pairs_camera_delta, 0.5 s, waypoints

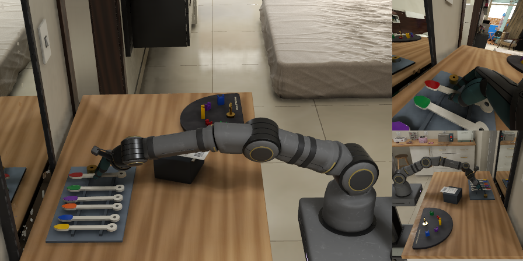R -271 120 1731, -59 69 42, 3 -51 86, 1, tips 13 30 104, 14 50 105, 6 37 56. Base. Camera 1852, -3 -86 -50

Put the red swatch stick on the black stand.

position x=-1 y=-22 z=-13 grip=-1 thumb thumb_x=+1 thumb_y=+10 thumb_z=-3 index index_x=+1 index_y=-10 index_z=-3 middle middle_x=+0 middle_y=+0 middle_z=-3 | base forward=+0 left=+0 turn_left=+0.0
